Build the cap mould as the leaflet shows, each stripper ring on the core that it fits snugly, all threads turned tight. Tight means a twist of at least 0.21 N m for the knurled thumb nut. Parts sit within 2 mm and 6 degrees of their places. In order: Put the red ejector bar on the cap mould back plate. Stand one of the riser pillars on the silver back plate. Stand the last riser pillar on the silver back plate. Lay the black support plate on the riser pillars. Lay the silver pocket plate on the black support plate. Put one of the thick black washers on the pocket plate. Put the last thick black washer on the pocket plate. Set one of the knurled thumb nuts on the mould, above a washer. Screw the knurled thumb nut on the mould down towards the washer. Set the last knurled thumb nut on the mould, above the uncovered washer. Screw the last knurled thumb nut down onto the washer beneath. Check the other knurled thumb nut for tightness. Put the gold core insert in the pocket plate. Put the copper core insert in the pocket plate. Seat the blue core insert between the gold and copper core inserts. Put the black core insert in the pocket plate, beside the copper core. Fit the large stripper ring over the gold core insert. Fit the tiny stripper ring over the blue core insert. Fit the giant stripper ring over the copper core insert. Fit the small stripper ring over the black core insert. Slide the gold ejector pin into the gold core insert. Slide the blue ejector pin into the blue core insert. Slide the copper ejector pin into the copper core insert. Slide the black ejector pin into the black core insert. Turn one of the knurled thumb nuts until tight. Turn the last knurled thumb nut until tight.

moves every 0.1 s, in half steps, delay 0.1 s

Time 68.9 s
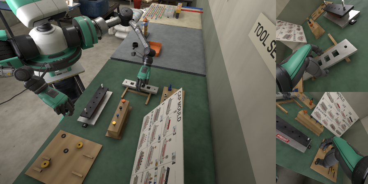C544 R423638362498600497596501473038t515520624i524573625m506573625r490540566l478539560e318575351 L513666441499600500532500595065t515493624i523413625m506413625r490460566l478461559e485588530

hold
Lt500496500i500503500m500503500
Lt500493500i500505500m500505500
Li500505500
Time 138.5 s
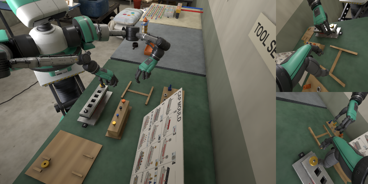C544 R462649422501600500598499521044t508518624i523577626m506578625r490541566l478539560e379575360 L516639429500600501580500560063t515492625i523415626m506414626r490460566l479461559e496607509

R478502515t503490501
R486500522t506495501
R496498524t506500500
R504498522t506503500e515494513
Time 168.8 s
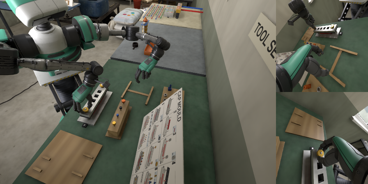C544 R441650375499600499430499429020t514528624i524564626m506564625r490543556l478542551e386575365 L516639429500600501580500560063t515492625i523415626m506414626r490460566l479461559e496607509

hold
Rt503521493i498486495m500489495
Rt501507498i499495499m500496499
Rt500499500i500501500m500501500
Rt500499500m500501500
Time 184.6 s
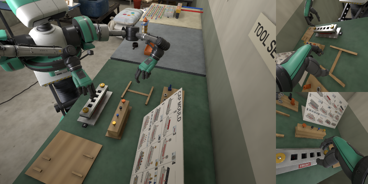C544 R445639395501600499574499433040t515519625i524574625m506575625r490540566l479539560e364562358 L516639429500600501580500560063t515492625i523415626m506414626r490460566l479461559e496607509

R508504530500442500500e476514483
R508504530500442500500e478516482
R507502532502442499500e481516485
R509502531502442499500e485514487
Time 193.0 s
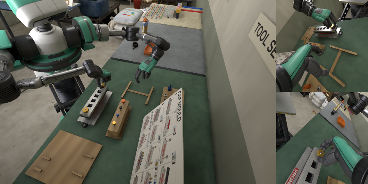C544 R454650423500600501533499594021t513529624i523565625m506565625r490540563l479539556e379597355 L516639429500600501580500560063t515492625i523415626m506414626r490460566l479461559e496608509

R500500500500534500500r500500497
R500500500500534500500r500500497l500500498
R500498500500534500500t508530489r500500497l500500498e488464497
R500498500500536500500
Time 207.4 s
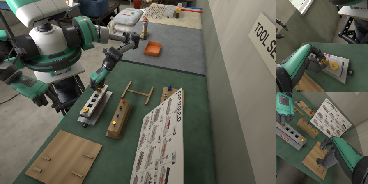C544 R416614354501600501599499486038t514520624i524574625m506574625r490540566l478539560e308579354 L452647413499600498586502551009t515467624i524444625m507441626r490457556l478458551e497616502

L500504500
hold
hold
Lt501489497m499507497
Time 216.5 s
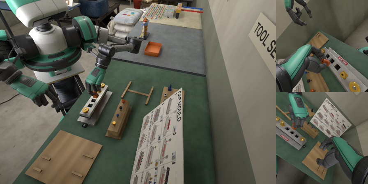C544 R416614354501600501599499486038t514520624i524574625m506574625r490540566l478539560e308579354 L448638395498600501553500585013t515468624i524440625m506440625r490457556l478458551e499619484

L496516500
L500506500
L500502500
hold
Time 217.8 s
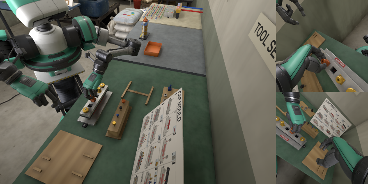C544 R416614354501600501599499486038t514520624i524574625m506574625r490540566l478539560e308579354 L447644395499600501554500584013t515468624i524441625m506440625r490457556l478458551e498620485

hold
L498506501500500500500
L498504501
hold
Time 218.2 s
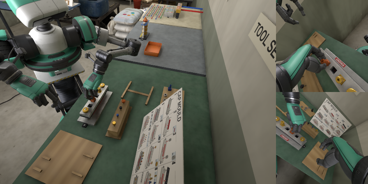C544 R416614354501600501599499486038t514520624i524574625m506574625r490540566l478539560e308579354 L447645395499600500554500584013t514469624i524441625m506440625r490457556l478458551e498621485

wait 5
Lt503488496
hold
hold
hold
L499494503499500498500
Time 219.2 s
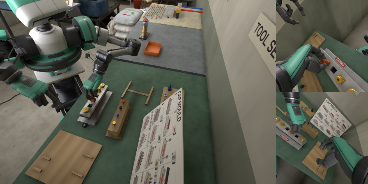C544 R416614354501600501599499486038t514520624i524574625m506574625r490540566l478539560e308579354 L447645395499600500554500584013t515469624i524441625m506440625r490457556l478458551e498621485

L499486503
L498488501500498496500
L497496499498496492500
Lm500505499
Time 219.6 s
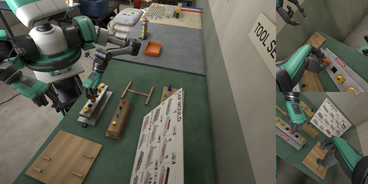C544 R416614354501600501599499486038t514520624i524574625m506574625r490540566l478539560e308579354 L447643395502600500554499584013t515469624i524441625m506440625r490457556l478458551e498620484

L500498500498498496500
L500498500
hold
hold
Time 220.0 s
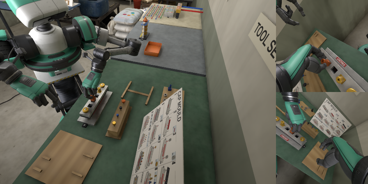C544 R416614354501600501599499486038t514520624i524574625m506574625r490540566l478539560e308579354 L447643395504600499552499585013t515468624i524440626m507440626r490457556l478458551e498620484

hold
hold
L500500500498504501500
L499502498496506500500
L499506498
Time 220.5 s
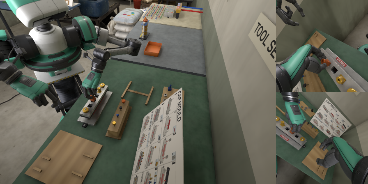C544 R416614354501600501599499486038t514520624i524574625m506574625r490540566l478539560e308579354 L447644394504600497554500584013t515468624i524440626m507440626r490457556l478458551e498620485

L500508500
L500510500
L500508500
L500504500
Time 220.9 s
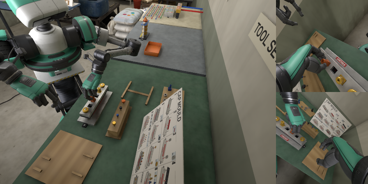C544 R416614354501600501599499486038t514520624i524574625m506574625r490540566l478539560e308579354 L447646394504600497555500584013t516468624i524440626m507440626r490457556l478458551e498621485

hold
Lt501488497m499506497
hold
hold
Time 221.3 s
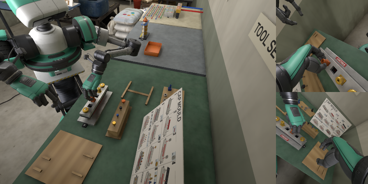C544 R416614354501600501599499486038t514520624i524574625m506574625r490540566l478539560e308579354 L447646394504600497555500584013t515468624i524441626m506440626r490457556l478458551e498621485

hold
hold
hold
hold
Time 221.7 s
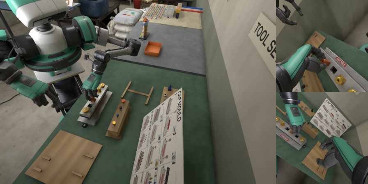C544 R416614354501600501599499486038t514520624i524574625m506574625r490540566l478539560e308579354 L447646394504600497555500584013t515468624i524441626m506440626r490457556l478458551e498621485

hold
hold
hold
L500506500
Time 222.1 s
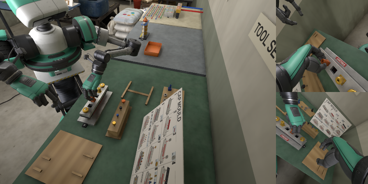C544 R416614354501600501599499486038t514520624i524574625m506574625r490540566l478539560e308579354 L447646394504600497555500584013t515468624i524441626m506440626r490457556l478458551e498621485

L500512500
L500512500
L498510501
Lt500488497
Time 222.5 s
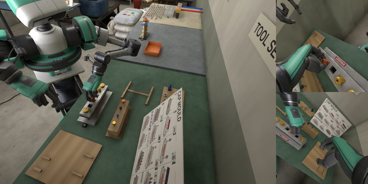C544 R416614354501600501599499486038t514520624i524574625m506574625r490540566l478539560e308579354 L447648394504600497555500584013t515469624i524441625m506441625r490457556l478458551e498622486

L500502500
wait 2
Lt500490497m500504498
Lt500496499i500502499m500502499
Lt500501500i500499500m500499500
Lt500501500
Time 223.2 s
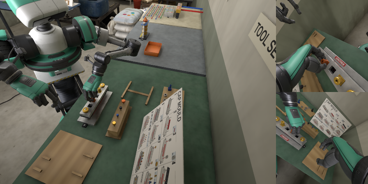C544 R416614354501600501599499486038t514520624i524574625m506574625r490540566l478539560e308579354 L447648394504600497555500584014t515470624i524441625m506441625r490457556l478458551e498622486

Lt500501500i500498500m500498500
Lt500502500i500497500m500497500
Lt500504500i500495500m500495500
Lt500505500i500493500m500494500r500500503l500500503
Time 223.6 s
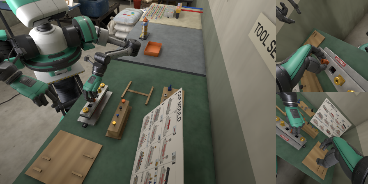C544 R416614354501600501599499486038t514520624i524574625m506574625r490540566l478539560e308579354 L447649394504600497555500584019t515472625i524438625m506438625r490457556l478458551e498622486

Lt500503500m500495500r500501504l500501504
Lt500500499r500502507l501503504
Lt500499500r500501504l501502505
L500490500r500500503l500500503
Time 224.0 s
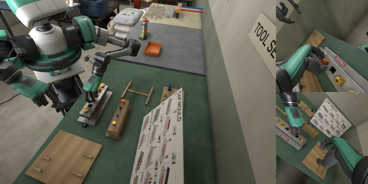C544 R416614354501600501599499486038t514520624i524574625m506574625r490540566l478539560e308579354 L447649394504600497555500584028t515475624i524432625m506432625r490459561l478460555e498622486

L500480500r500500502l500500503
L498482501r500500502
hold
Lr500501501l501500501
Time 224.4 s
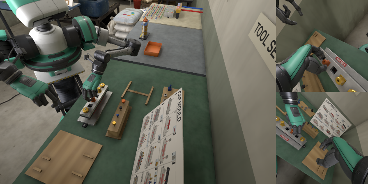C544 R416614354501600501599499486038t514520624i524574625m506574625r490540566l478539560e308579354 L447646394504600497555500584028t515475625i524432625m506432625r490459564l478461559e498621485

Lr500501501
hold
Lt500502500i499496501m500502499
Lt500512502i498485503m499514489
Lt500526501i495473501m499521473
Lt500532499i496469498m500519460r500500501
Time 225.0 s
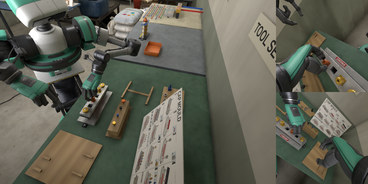C544 R416614354501600501599499486038t514520624i524574625m506574625r490540566l478539560e308579354 L447646394504600497555500584034t515481626i523422628m505441619r490459565l479461560e498621485

Lt500526497i494477496m501510463
Li495488497m501503477
hold
Lm500501496
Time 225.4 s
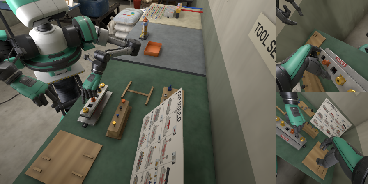C544 R416614354501600501599499486038t514520624i524574625m506574625r490540566l478539560e308579354 L447646394504600497555500584070t515511623i516395624m506456577r490459566l479461560e498621485

L503498501
L521500506500496500500
L544502512500490500500t501495501i500502500
L570502519500484500500t500489501i499507501
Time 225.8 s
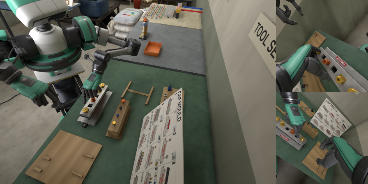C544 R416614353501600501599499486038t514520624i524574625m506574625r490540566l478539560e308579354 L450646395504600497553500585070t515511623i515396624m506457574r490459566l479461560e498620489

L592502524501478502500t500486501i499512501
L604504527501476502500t500488497i500509500e496458578
L607504528500476500500t500489491
L605502529500478500500t501487483i500506491
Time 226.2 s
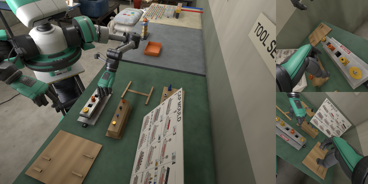C544 R416614354501600501599499486038t514520624i524574625m506574625r490540566l478539560e307579354 L470647401504600498538500592047t515496623i515410626m506457574r490459566l479461560e497611505

L604502527501480502500i500509485
L606502526501482502500t501490490i501510483
L607502528501482502500t501489496i502509489
L605500529503484501500t501490499i502510496
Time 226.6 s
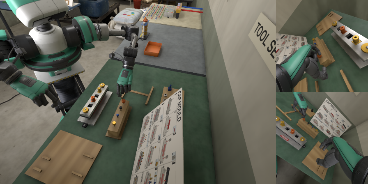C544 R416614354501600501599499486038t514520624i524574625m506574625r490540566l478539560e307579354 L493647407502600499524501597028t516482607i516421610m506457574r490459566l479461560e495605514

L605500529502486499500t500496500i501510499
L606500530500486500500i500505500
L604500531501486502500t500502500i500504500
L603502534501486502500
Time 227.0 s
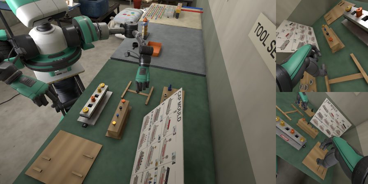C544 R416614354501600501599499486038t514520624i524574625m506574625r490540566l478539560e307579354 L516647414501600499513501599017t517476607i517431608m506457574r490459566l479461560e494604516

L603506537500486500500t500498500
L601510542502484499500t500500499i500501499
L596512546502480499500t500497499i501504499m500500499r500500499l500500499
L593516553500478500500t500497500i500501500m500499500r500501500l500501500
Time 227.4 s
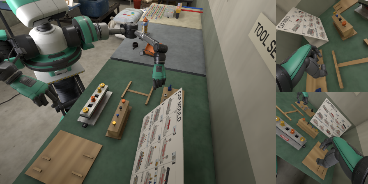C544 R416614354501600501599499486038t514520624i524574625m506574625r490540566l478539560e307579354 L538648422500600500502500600016t517476606i517433608m506457574r490459566l479461560e494605515

L590520556500478500500t500498500i500502500
L581522556501478502500t500499500i499499500m500500501
L569524551501480502500i500499500
L551522535502486499500r500499500l500499500
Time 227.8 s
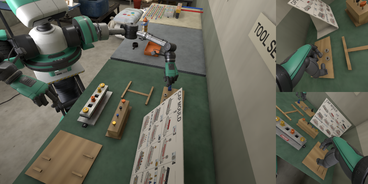C544 R416614354501600501599499486038t514520624i524574625m506574625r490540566l478539560e307579354 L556653435498600499485500599013t517473606i517434608m506456574r490460566l479462560e494606514

L530516521501492497500
L513508509501496497500
L504504505500498500500
hold
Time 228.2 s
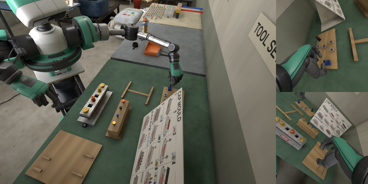C544 R416614354501600501599499486038t514520624i524574625m506574625r490540566l478539560e307579354 L562656439499600500480500598013t517473606i517433608m506457574r490460566l479461560e495607514

hold
hold
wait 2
L499514498
L501530497499500498500e500498500
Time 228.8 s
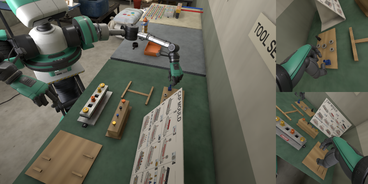C544 R416614354501600501599499486038t514520624i524574625m506574625r490540566l478539560e308579354 L562656439499600499480500598013t517473606i517433608m506457574r490460566l479461560e495608513

L501534497
L502526499
L498516501
hold
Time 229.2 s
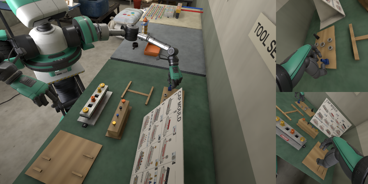C544 R416614354501600501599499486038t514520624i524574625m506574625r490540566l478539560e308579354 L563663438499600499480501598013t517473606i517433608m506457574r490459566l479461560e495608513

hold
Lt500498500i500503500
Lt500495500i500505500
hold
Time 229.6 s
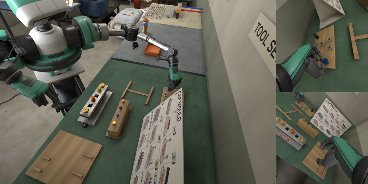C544 R416614354501600501599499486038t514520624i524574625m506574625r490540566l478539560e308579354 L562663439499600499480501598010t517471606i517435608m506457574r490459566l479461560e495608513

Li501505500
Lt501498500i501505500
Li501505500
Lt500498500i500505500
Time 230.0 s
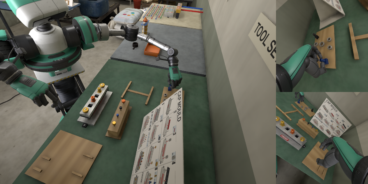C544 R416614354501600501599499486038t514520624i524574625m506574625r490540566l478539560e308579354 L562663439499600499480501598003t518467606i519441608m506457574r490460566l479461560e495608513

Lt500497500i500505500
Lt500498500i500500499
Lt500499499i500502498m500500499
Lt500497498i501505497m500500497r500500497l500500498
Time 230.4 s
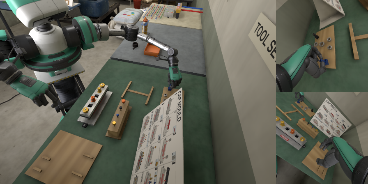C544 R416614354501600501599499486038t514520624i524574625m506574625r490540566l478539560e308579354 L562663439499600499480501598001t518466606i518442608m506457574r490459566l479461560e495608513

Lt500495497i501507497l501500497
Lt501495497i501506497m500500497r500500497
Lt501494497i501507497m500500497r500500497l501499497
Lm500500497r500500497
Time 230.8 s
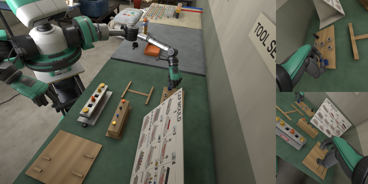C544 R416614354501600501599499486038t514520624i524574625m506574625r490540566l478539560e308579354 L562663438499600499480501598001t518466606i518443608m506457570r490460563l479460557e495608513

Lm500500497r500500497l500500498
Lt500495498i501506497m500500497r500500497l500500498
L500496500t500498499i501503499m500500497l500500498
L495478494500502500500m500499498r500499498
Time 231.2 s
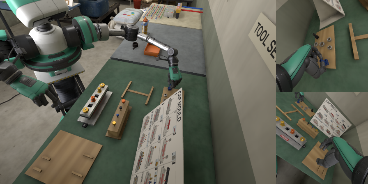C544 R416614354501600501599499486038t514520624i524574625m506574625r490540566l478539560e308579354 L562663439499600499480501598001t518466606i518444608m506457567r490460559l479460554e495608513

L486458485500506500500i501503498l500499499
L465450461500516500500r499499500
L444454436500528500500t499497498i500504497
L431464423500532500500t500496498
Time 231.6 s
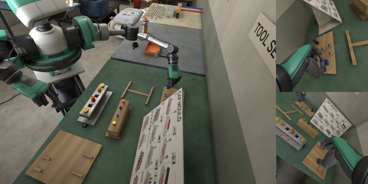C544 R416614354501600500599499486038t514520624i524574625m506574625r490540566l478539560e308579354 L555654430499600499492501600001t518466606i519444608m506456565r490459558l478459553e496608511

L427472420500534500500i501505497m500500499r500499499
L426478421498538501500t500495498i501506497l500500499
L422478422498540501500t500494497m500499498r500499498
L418476429501544502500i501507496r500499498l500499499
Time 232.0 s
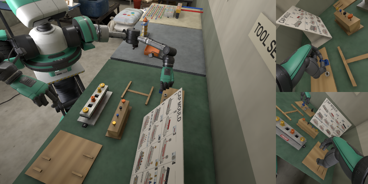C544 R416614354501600500599499486038t514520624i524574625m506574625r490540566l478539560e308579354 L539649413499600499519501598001t518466606i518444608m506456564r490458557l478459552e498612502

L416474432501548502500l500499499
L412472438499552503500m500500499e508506438
L408472445498556501500
L406470455500560500500
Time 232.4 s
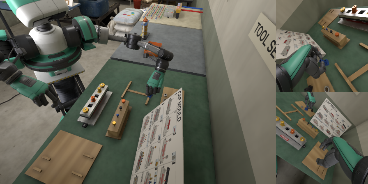C544 R416614354501600500599499486038t514520624i524574625m506574625r490540566l478539560e308579354 L520643399499600499556501583002t517466606i518444608m506455563r490457556l478458551e500614489

L405474464501562502500
L399476476501560502500
L394482488501556502500
L389488501501552502500
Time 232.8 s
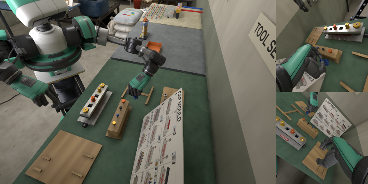C544 R416614353501600501599499486038t514520624i524574625m506574625r490540566l478539560e308579354 L498638393498600501586501550002t517466606i518444608m506455563r490457556l478458551e499615477

L390494512501546502500e497506486
L392500524502540504500
L393504532502536504500
L395510536501534502500
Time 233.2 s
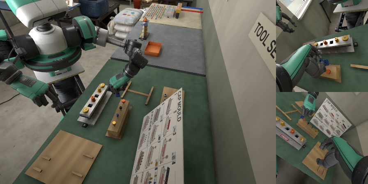C544 R416614354501600501599499486038t514520624i524574625m506574625r490540566l478539560e308579354 L475638397498600502598501520002t517466606i518444608m506455563r490457556l478458551e499618475

L398514537501532502500
L406518535502528504500
L419522531502522504500
L447524519501514502500e496510502
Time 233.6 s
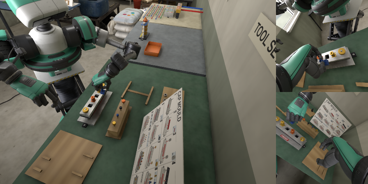C544 R416614354501600501599499486038t514520624i524574625m506574625r490540566l478539560e308579354 L455642404498600503600502498002t517466606i518444608m506455563r490457556l478458551e497622474

L473520509498508501500
L490514503
L498508501501500502500
hold
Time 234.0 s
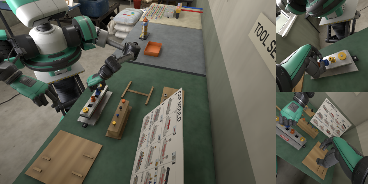C544 R416614354501600501599499486038t514520624i524574625m506574625r490540566l478539560e308579354 L451646405498600503600502495002t517466606i518444608m506455563r490457556l478458551e497623475

hold
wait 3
L496502497498500501500
L491504495495500504500
L491506495495502504500
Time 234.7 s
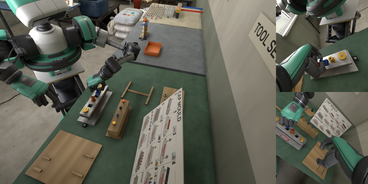C544 R416614354501600501599499486038t514520624i524574625m506574625r490540566l478539560e307579354 L450646405497600502600503495002t517466606i518444608m506455563r490457556l478458551e497623475

L491506495495502504500
L494508496
L497508499498500501500
L500508500
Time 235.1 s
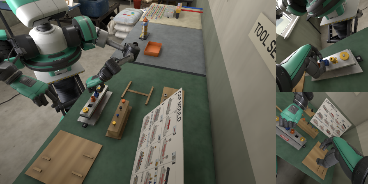C544 R416614354501600501599499486038t514520624i524574625m506574625r490540566l478539560e307579354 L449648404494600499600506494002t517466606i518444608m506455563r490457556l478458551e496625475

L500508500
hold
hold
hold
